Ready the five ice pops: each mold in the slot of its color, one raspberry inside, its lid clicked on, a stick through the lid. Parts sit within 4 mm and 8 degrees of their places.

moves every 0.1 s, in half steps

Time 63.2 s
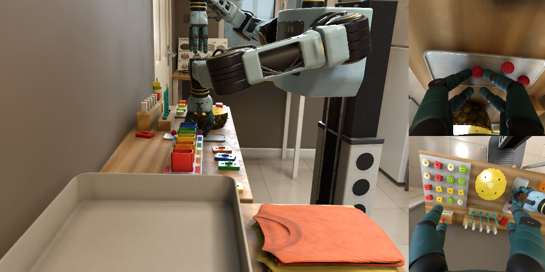C518 R494519597500600500516500401112t519434631i519566631m481566631r481434631e545499643 L497583544500597524400500500016t519516631i519484631m481487630r481512630e516524457

L498410463497500500500m500502500
L493398432493500500500
L491404398488500499500
L489418374487500500500
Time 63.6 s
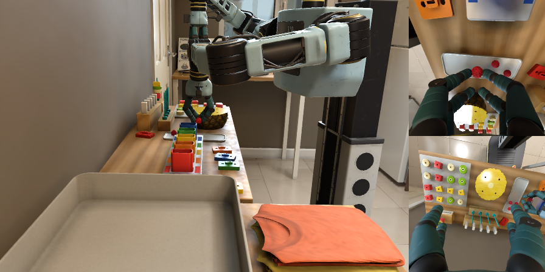C518 R494519597500600500516500401112t519434631i519566631m481566631r481434631e545499643 L496568535500598521400500500015t519516631i519484631m481489629r481510629e515516449

L488436359487500500500
L487450350486502499500
L485464346487502498500e540470397
L486474345487500498500e547476400
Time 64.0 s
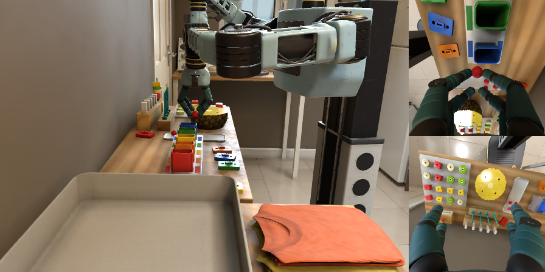C518 R494519597500600500516500401112t519434631i519566631m481566631r481434631e545499643 L494559512500599515400499500015t519516631i519484631m481489629r481510629e519511432

L485482344487500500500e555480404
L486488342487500500500e561484408
L486496342486500499500
L486504345486500499500
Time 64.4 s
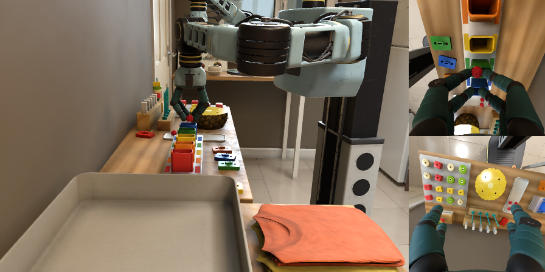C518 R494519597500600500516500401112t519434631i519566631m481566631r481434631e545499643 L491557490499600509400499500015t519516631i519484631m481489629r481510629e529508416

L487512363486500499500
L490520387486500499500
L494532425
L498540459
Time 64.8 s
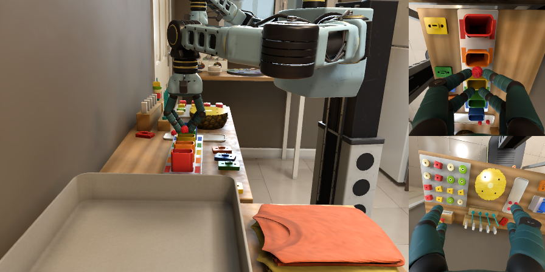C518 R494519597500600500516500401112t519434631i519566631m481566631r481434631e545499643 L489560467500600501400500500015t519516631i519484631m481489629r481510629e538508407

L502534484
L502520494
hold
hold
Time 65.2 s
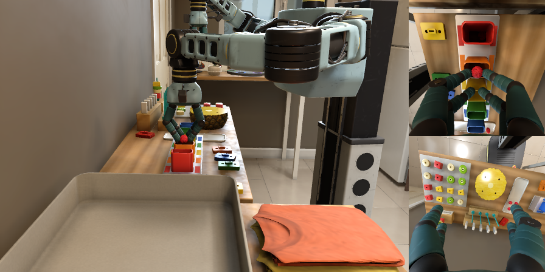C518 R494519597500600500516500401112t519434631i519566631m481566631r481434631e545499643 L489564465500600500400500500015t519516631i519484631m481489629r481510629e539510407

hold
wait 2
R501502488500516500500t500512500i500488500m500488500r500512500 Lt500499500i500502500
R498508476500536500500 L501496498t500499500i500499500
R496522462499560502500t500511500i500489500m500489500r500511500 L502476494t500502500i500498500m500498500r500502500
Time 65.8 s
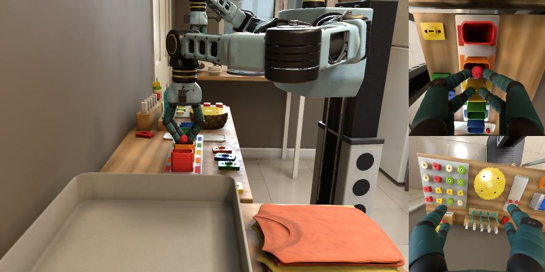C518 R494520596500600500509500400098t519444632i519557632m481557632r481443632e544498643 L489564465500600500400500500016t519516631i519484631m481489629r481510629e538510407

R494538451499580502500t500510499i500490499m500490499r500510499 L502452484t500504500i500496500m500495500r500505500
R493554440499590502500t500511500i500490500m500490500r500510500 L503432452m500496500r500504500
R491568428500596500500t500511500i500489500m500489500r500511500 L501422418t500502500m500494501r500506501
R490580420498596499500t500512500i500489500m500489500r500511500 L502424387m500495501r500505501
